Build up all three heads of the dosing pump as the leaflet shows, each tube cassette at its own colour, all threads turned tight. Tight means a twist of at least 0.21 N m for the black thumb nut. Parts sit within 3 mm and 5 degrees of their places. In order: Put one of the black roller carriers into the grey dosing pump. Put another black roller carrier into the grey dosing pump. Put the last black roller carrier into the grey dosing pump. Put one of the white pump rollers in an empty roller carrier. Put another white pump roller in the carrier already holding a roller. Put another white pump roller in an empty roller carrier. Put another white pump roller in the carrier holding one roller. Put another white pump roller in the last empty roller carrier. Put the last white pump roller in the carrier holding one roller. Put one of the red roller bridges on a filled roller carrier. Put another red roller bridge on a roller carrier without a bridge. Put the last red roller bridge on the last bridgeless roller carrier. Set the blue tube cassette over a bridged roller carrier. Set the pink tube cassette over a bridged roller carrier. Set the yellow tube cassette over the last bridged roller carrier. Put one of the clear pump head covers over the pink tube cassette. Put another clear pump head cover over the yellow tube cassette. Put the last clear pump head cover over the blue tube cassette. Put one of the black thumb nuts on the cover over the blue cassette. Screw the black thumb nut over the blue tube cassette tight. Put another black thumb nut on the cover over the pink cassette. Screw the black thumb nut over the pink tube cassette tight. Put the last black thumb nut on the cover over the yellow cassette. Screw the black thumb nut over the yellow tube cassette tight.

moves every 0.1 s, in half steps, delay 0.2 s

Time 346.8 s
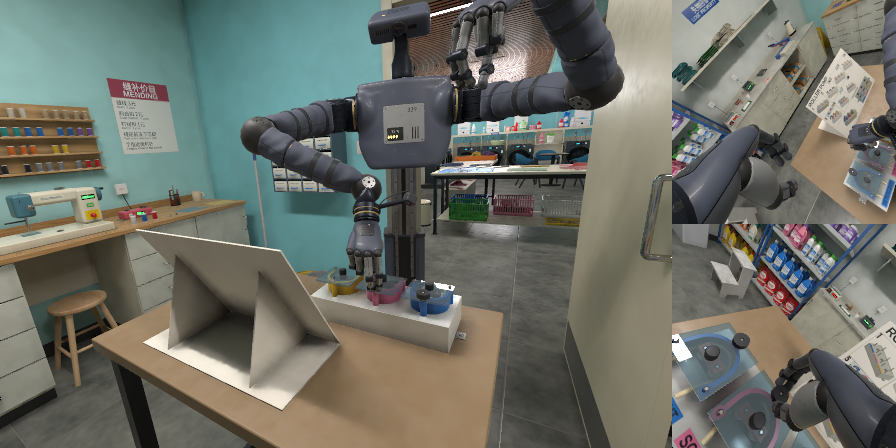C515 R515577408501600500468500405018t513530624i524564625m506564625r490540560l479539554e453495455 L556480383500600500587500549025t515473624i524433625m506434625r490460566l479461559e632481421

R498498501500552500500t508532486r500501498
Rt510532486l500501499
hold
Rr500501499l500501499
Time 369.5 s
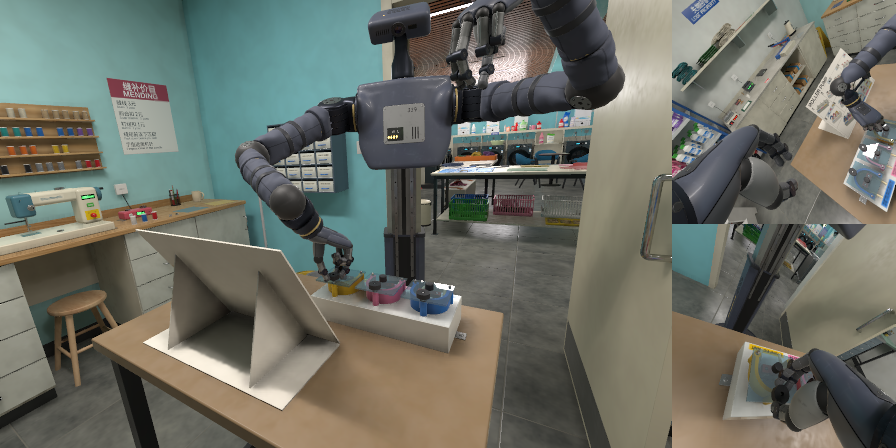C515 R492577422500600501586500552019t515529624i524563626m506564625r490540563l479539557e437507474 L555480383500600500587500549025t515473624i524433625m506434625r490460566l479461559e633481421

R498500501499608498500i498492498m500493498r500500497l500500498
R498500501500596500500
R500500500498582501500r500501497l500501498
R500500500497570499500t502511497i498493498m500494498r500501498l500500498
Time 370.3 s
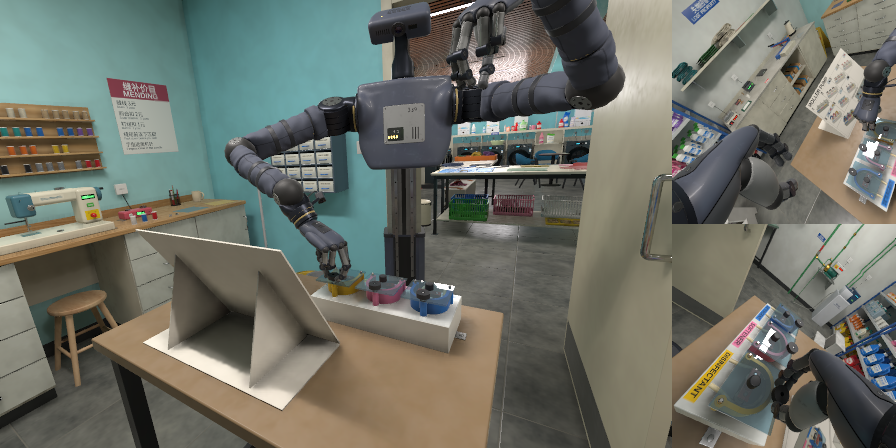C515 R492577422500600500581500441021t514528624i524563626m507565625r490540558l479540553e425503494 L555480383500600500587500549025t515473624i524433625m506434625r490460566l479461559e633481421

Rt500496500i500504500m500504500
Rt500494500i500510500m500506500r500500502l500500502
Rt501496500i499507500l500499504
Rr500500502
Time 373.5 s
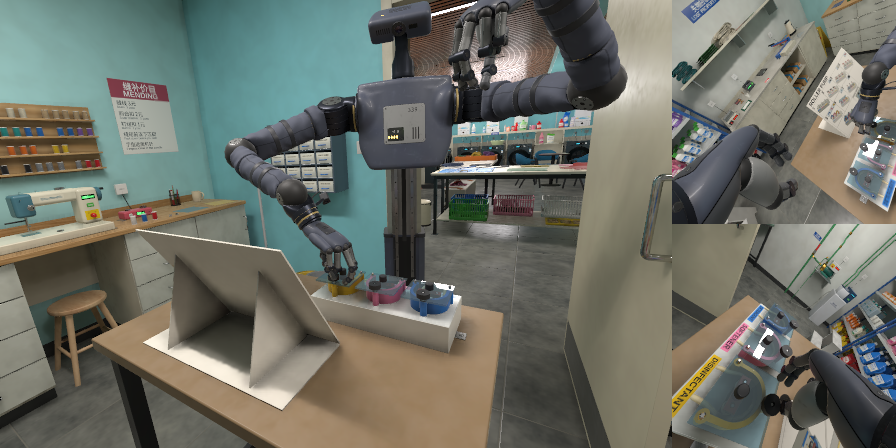C515 R496576419500600498582499442018t502540619i524573626m507573625r491540566l479539559e426504490 L556481382500600500587500550025t515473624i524433625m506434625r490460566l479461559e633481421

R514508479t520477505
R486508474t522484504
R462510489t523490502
R451510511t519493501
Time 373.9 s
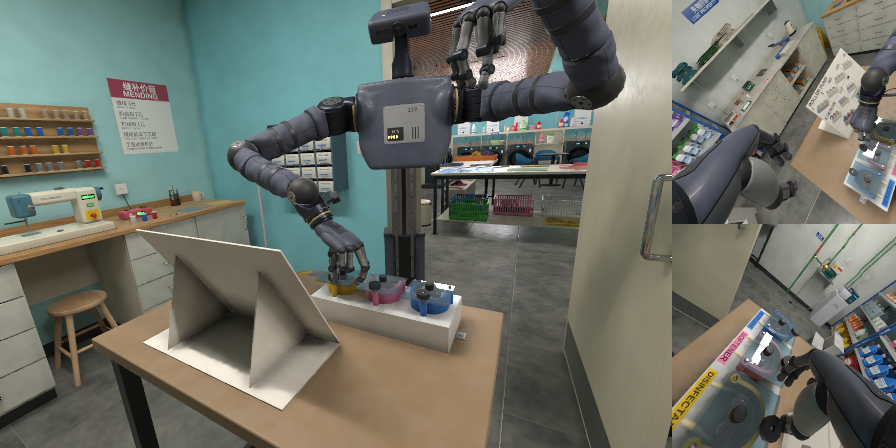C515 R500576415500600499582499443042t503516623i524573626m507573625r491540566l479539559e430506485 L556480383500600500587500549025t515473624i524433625m506434625r490460566l479461559e633481421

R463506536t515494500e480488534
R487502551t511498500e480486534
R517498543t504504500
R540500524t493509500
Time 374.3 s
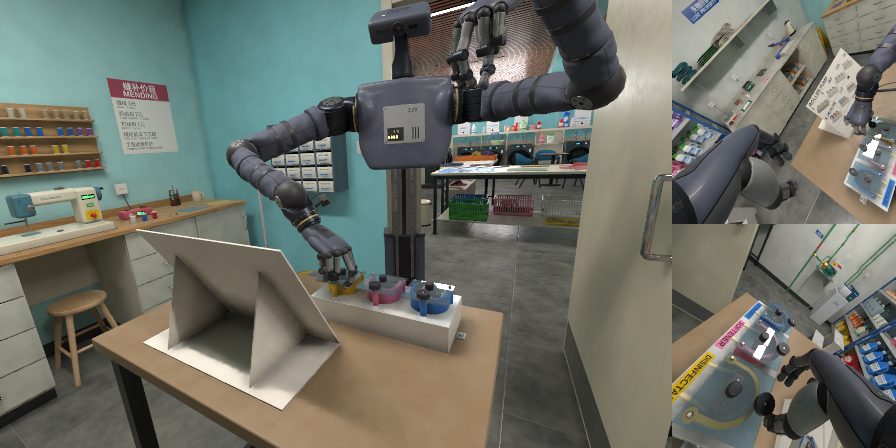C515 R493578419500600500582500442048t525510625i524573626m507573625r491540566l479539559e426503491 L555480383500600500587500549025t515473624i524433625m506434625r490460566l479461559e633481421

R547500495t490510500
R536502469
R507500458
R479498457t496504499
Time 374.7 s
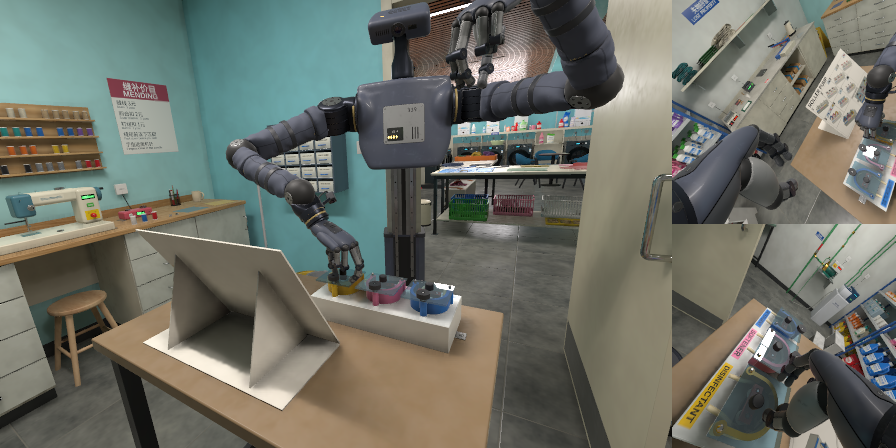C515 R501578420500600500582500442040t519518625i524573626m507573625r491540566l479539559e428505487 L556480383500600500587500549025t515473624i524433625m506434625r490460566l479461559e633481421

R456500474t492502499
R445502500t490497500
R456504528t493492501
R481504549t497489502
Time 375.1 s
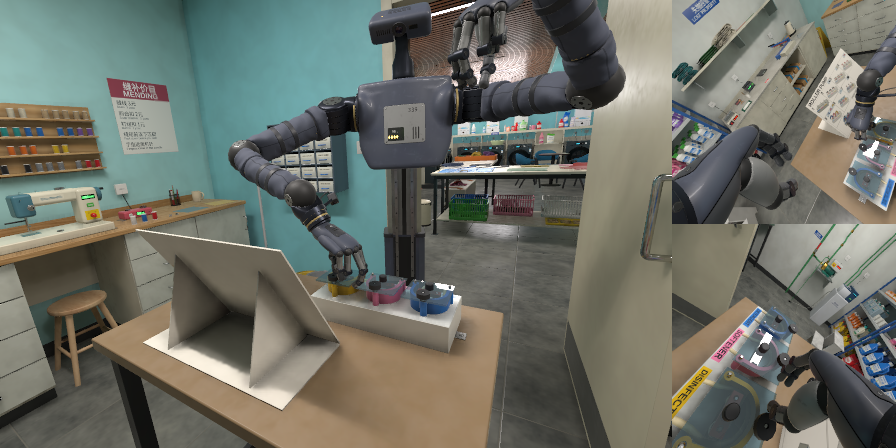C515 R496577414500600500582500442028t514530623i524573626m507573625r491540566l479539559e428505487 L556480383500600500587500550025t515473624i524433625m506434625r490460566l479461559e633481421

R514502547t501490502
R541502533t505493501e501500497
R547500499t507498501
R541500471t507503500
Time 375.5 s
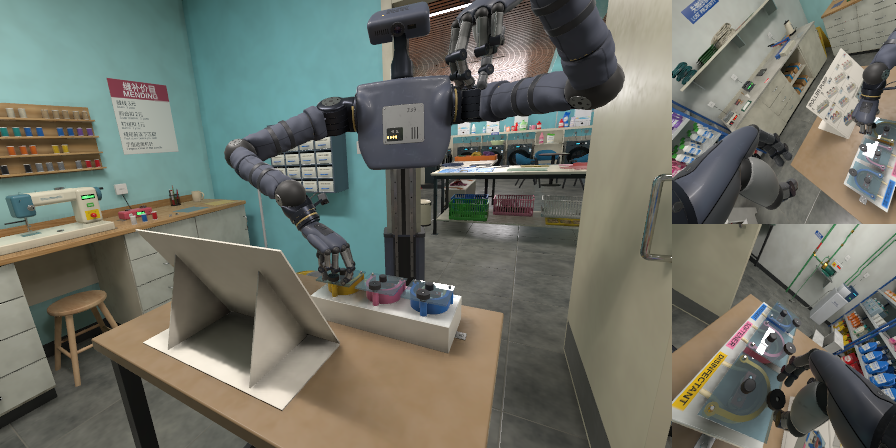C515 R495577422500600499582499442041t507517624i524573626m507573625r491540566l479539559e426504491 L555480383500600500587500549025t515473624i524433625m506434625r490460566l479461559e633481421

R514500454t505508500
R485500451t500512499
R459498470t494510499
R444500489t490507499
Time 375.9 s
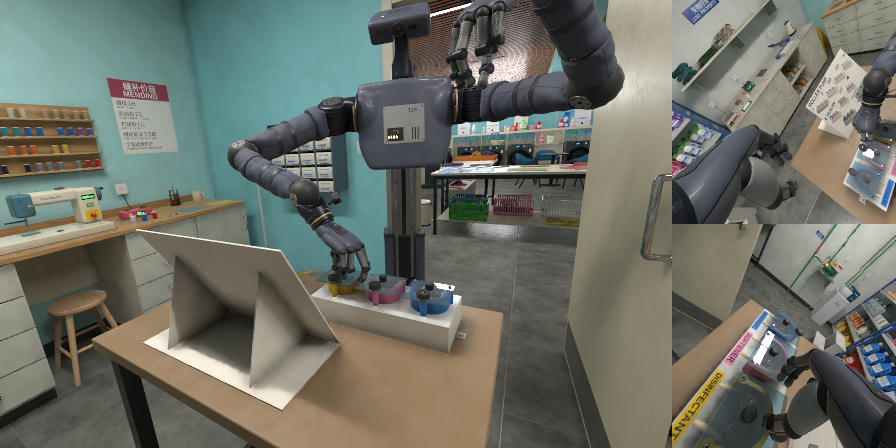C515 R501578417500600501581500442044t526514625i524573626m507573625r491540566l479539559e430506485 L556480384500600500587500549025t515473624i524433625m506434625r490460566l479461559e633481421

R452504504t490497501
Rt488489502
Rt491485503
Rt494486502
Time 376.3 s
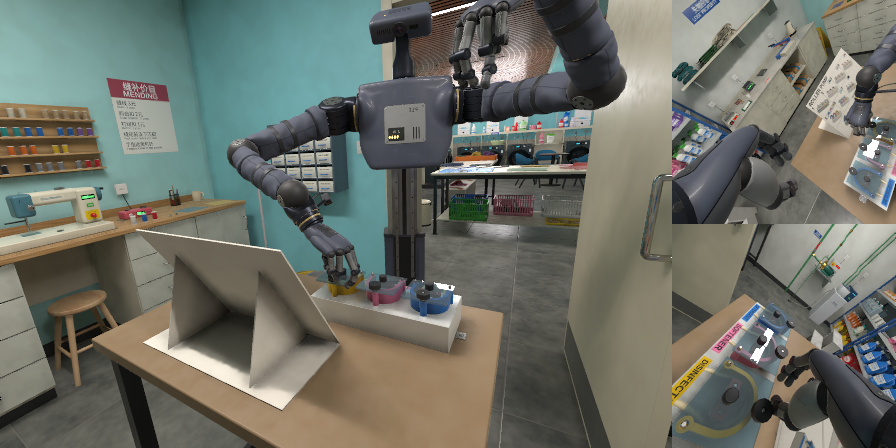C515 R494577414500600500581499442024t517533622i524573626m507573625r491540566l479539559e428504487 L556480383500600500587500550025t515473624i524433625m506434625r490460566l479461559e633481421

Rt501494501
Rt504500500
Rt505502500
R501500497t503502500
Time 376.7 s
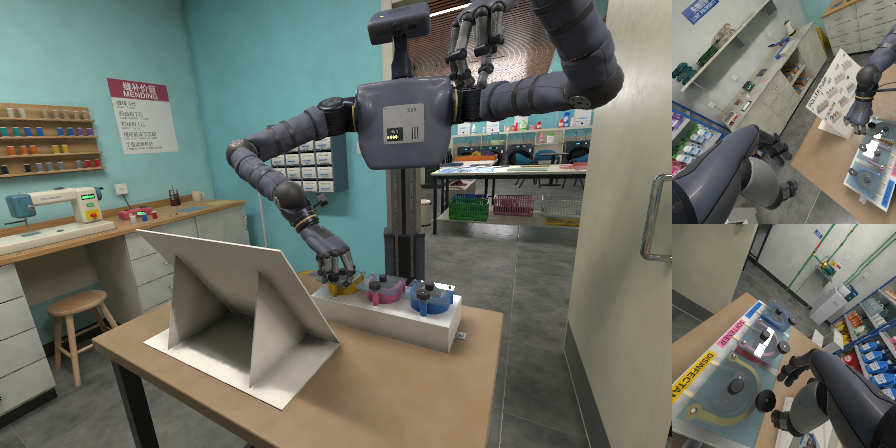C515 R493578416500600500582500442039t511519625i524573626m507573625r491540566l479539559e428504488 L555480383500600500587500549025t515473624i524433625m506434625r490460566l479461559e633481421

R502500499
hold
R501500502t501501500
hold
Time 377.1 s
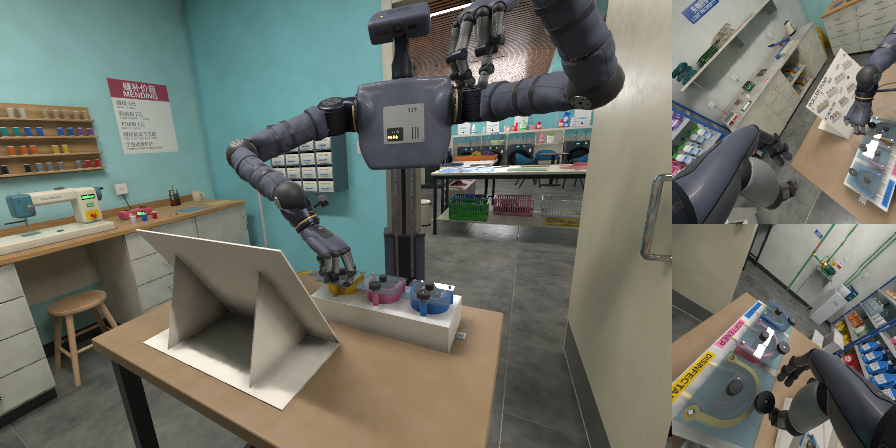C515 R493578415500600500582500442037t514520625i524573626m507573625r491540566l479539559e428504488 L555480383500600500587500549025t515473624i524433625m506434625r490460566l479461559e633481421

R500500512
R499500532t501502500
R500500538
R502500529t505501500
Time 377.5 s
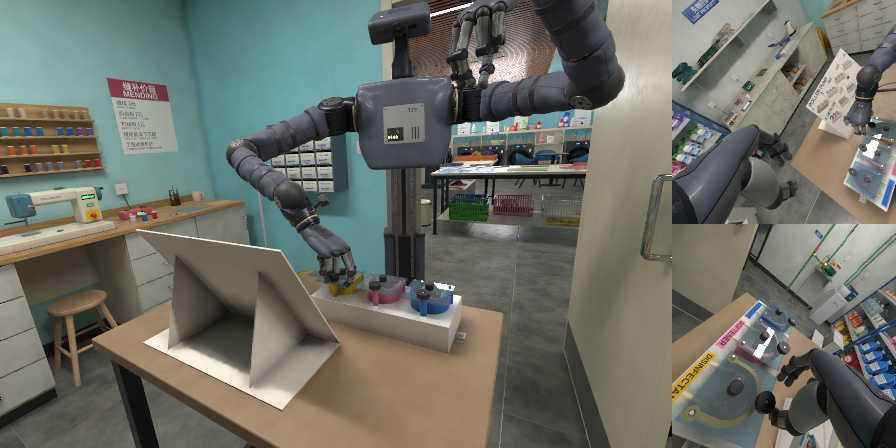C515 R493578417500600499582499442036t511522624i524573626m507573625r491540566l479539559e427504490 L555480383500600500587500549025t515473624i524433625m506434625r490460566l479461559e633481421

Rt506501500
Rt506501500
Rt505502499
hold
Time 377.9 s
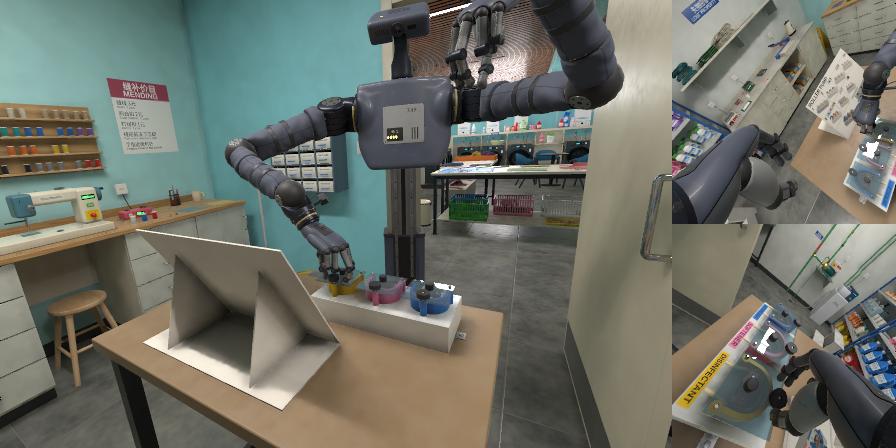C515 R493578421500600500582500442037t516520625i523573626m507573625r491540566l479539559e426504492 L555480384500600500587500549025t515473624i524433625m506434625r490460566l479461559e633481421

Rt502503499
R509500504t500503500
R531500511i500499500
R545500503t499503500
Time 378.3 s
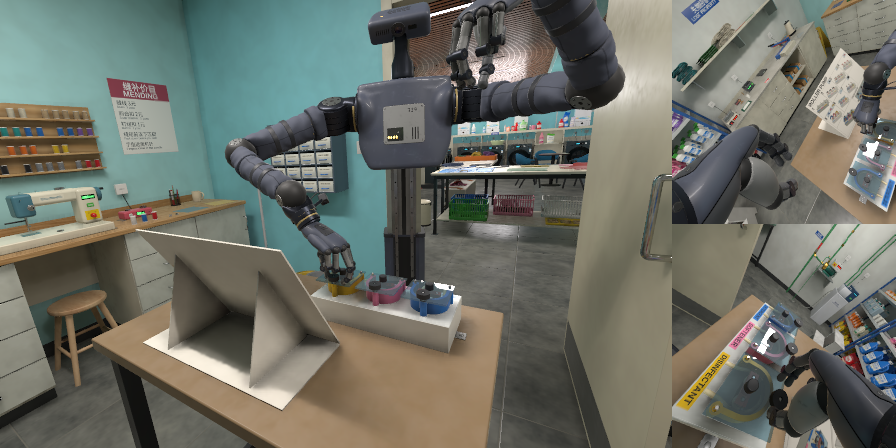C515 R493578421500600500582500442037t518520624i524573626m507573625r491540566l479539559e426504492 L555480383500600500587500549025t515473624i524433625m506434625r490460566l479461559e633481421

R544500481e519506464
R527500462t499507499
R499500453
R470500462t495505499
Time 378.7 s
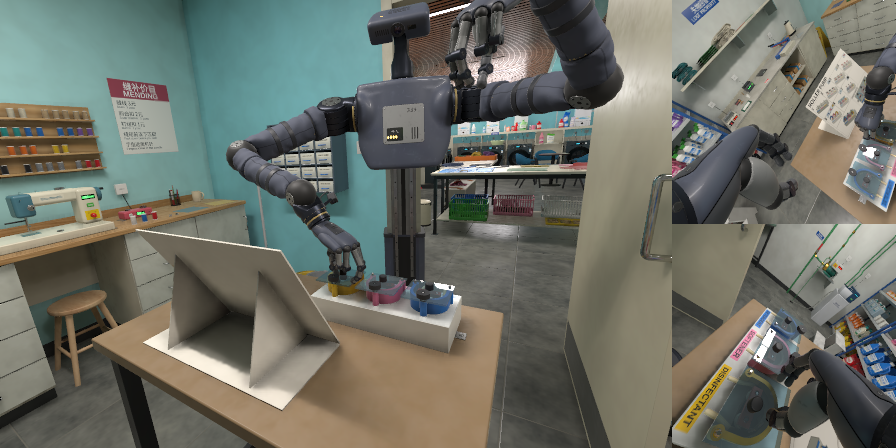C515 R501578420500600500582500442038t519519625i523572626m507573625r491540566l479539559e429505486 L555480384500600500587500549025t515473624i524433625m506434625r490460566l479461559e633481421

R450500488
R452502517t496497501
R472502540t498493502
R500502550t501490502
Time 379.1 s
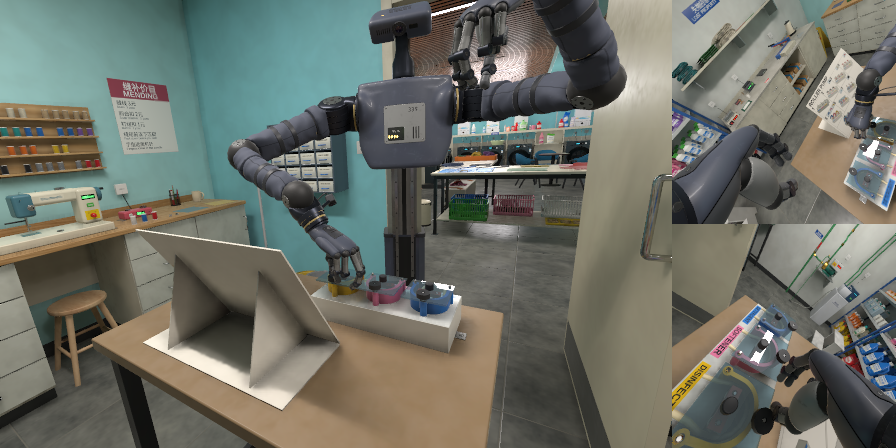C515 R495577414500600500582500442027t514530622i524572626m507573625r491540566l479539559e428504487 L556480383500600500587500550025t515473624i524433625m506434625r490460566l479461559e633481421

R530504543t505488502
R546504523t510487502
R550502500t517490503
R537502484t524497503
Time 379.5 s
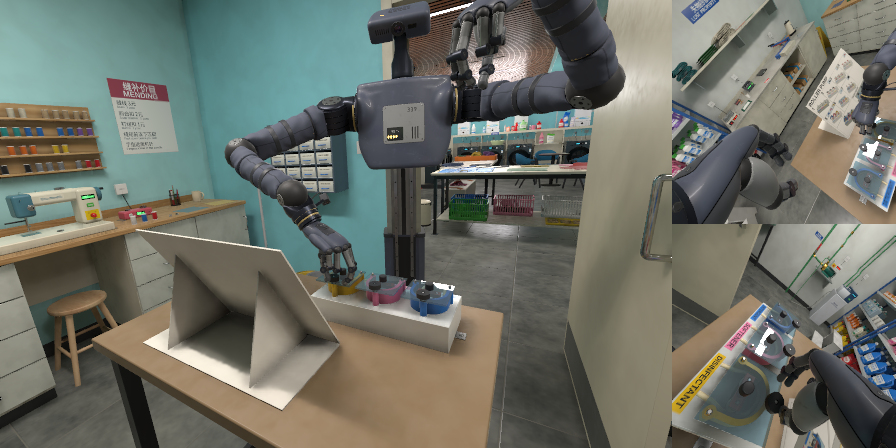C515 R497577419500600498582499443038t496519622i523572626m507573625r491540566l479539559e427504490 L555481382500600500587500549025t515473624i524433625m506434625r490460566l479461559e633481421

R512502475t528505503
R490502478t527513502
R472504495t527518501
R471504518t521520499
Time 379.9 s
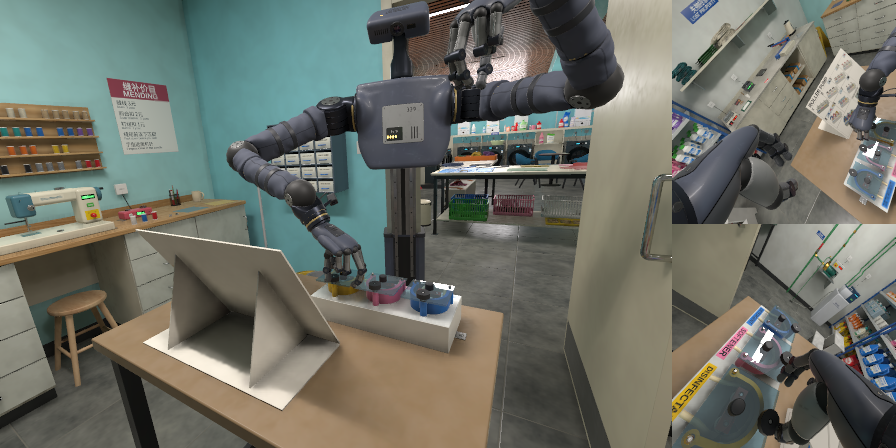C515 R498577415500600499582500443051t507506624i523572626m507573625r491540566l479539559e430505485 L555480383500600500587500549025t515473624i524433625m506434625r490460566l479461559e633481421

R485504543t516518498e479486532 L503500501
R500504550t513512498
R508502539t514506499 L501496506
Rt517501500
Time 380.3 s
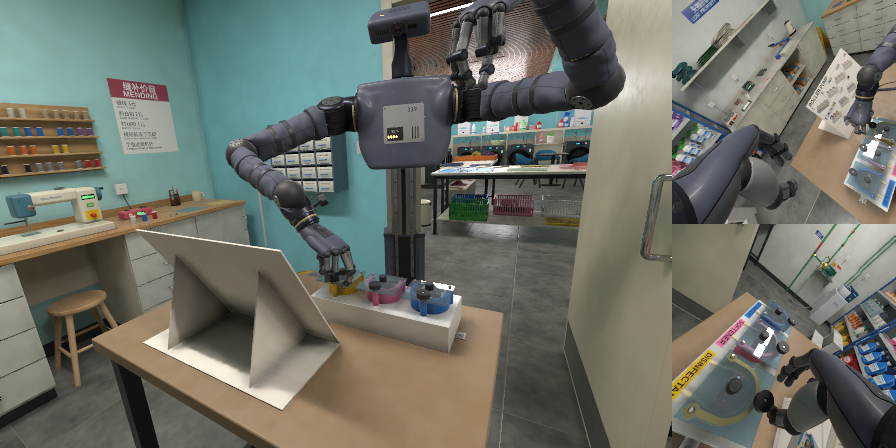C515 R492577417500600498582499443030t515527624i523572626m507573625r491540566l479539559e426503490 L555481382500600500587500550025t515473624i524433625m506434625r490460566l479461559e633481421

Rt518498500
Rt519497500
R512504523t520496499
Rt521495499
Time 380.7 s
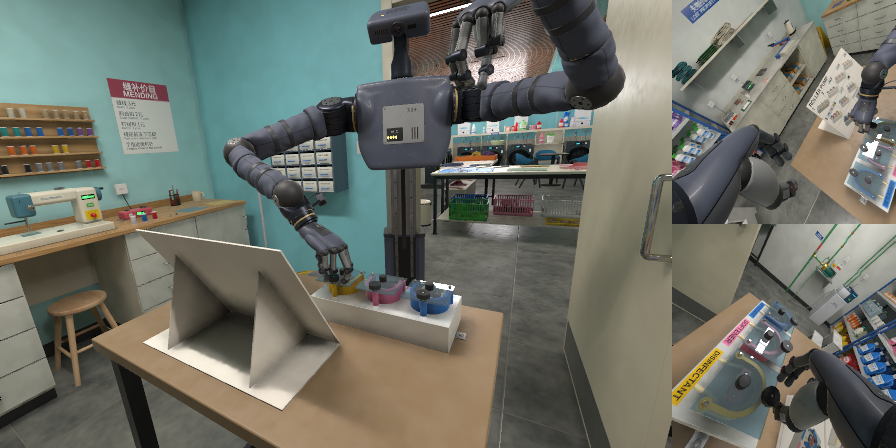C515 R492577418500600498582499443029t512528624i523572626m507573625r491540566l479539559e426503491 L555481382500600500587500550025t515473624i524433625m506434625r490460566l479461559e633481421

Rt522495499
Rt521497499
Rt506501500i500501500 L505498504
R501492497t490499502
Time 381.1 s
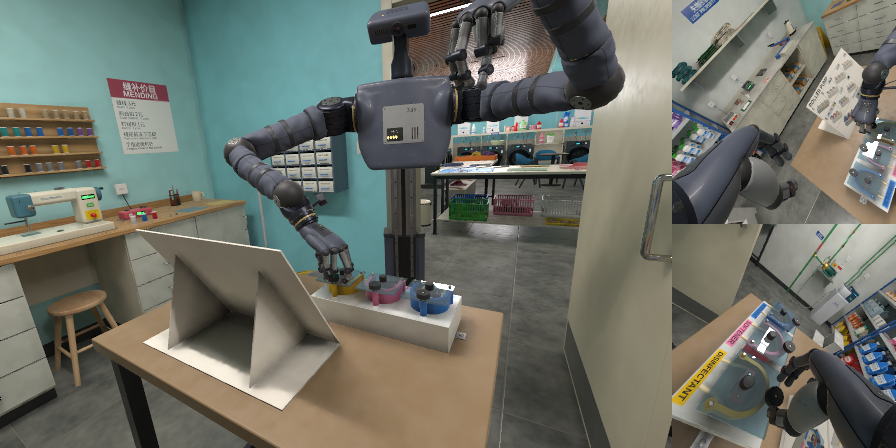C515 R493578421500600500582500443036t530521623i523572626m507573625r491540566l479539559e426503492 L555480383500600500587500549025t515473624i524433625m506434625r490460566l479461559e632481421

R498480496t486499502
R496478500t487500501
R490486508t491501500
R493494508500482500500
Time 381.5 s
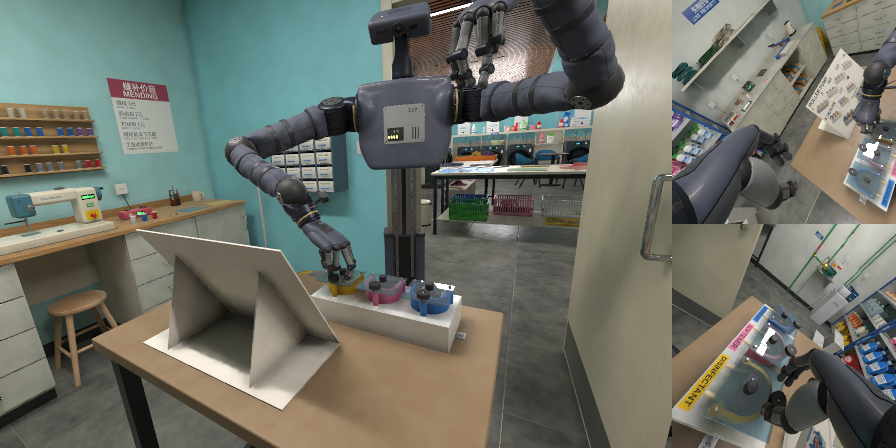C515 R493575421500600500582500442037t522520625i523572626m507573625r491540566l479539559e425502492 L555480383500600500587500549025t515473624i524433625m506434625r490460566l479461559e633481421

R496498505500452500500
R499500498500432500500
R501502497500420500500
R501502497500410500500
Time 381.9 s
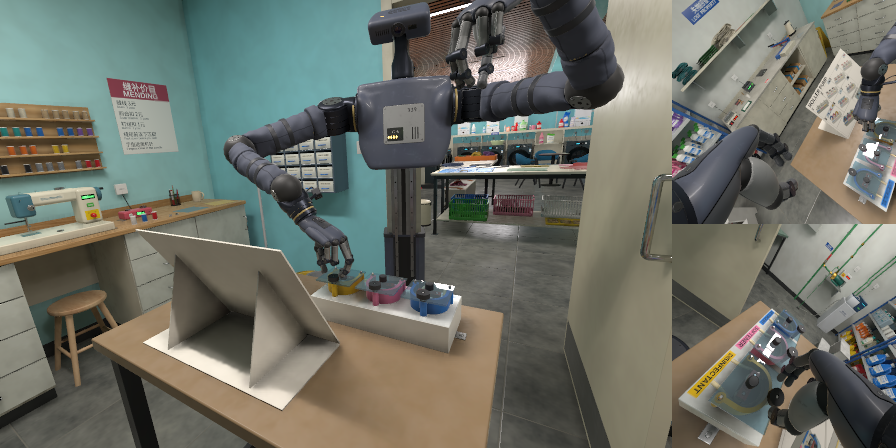C515 R492574422500600500593500462036t516521625i523572626m507573625r491540566l479539559e426502489 L555480384500600500587500549025t515473624i524433625m506434625r490460566l479461559e633481421

R502500499500404500500
R502498499501402502500e552504424
R500498500501402502500
R500500500501402502500
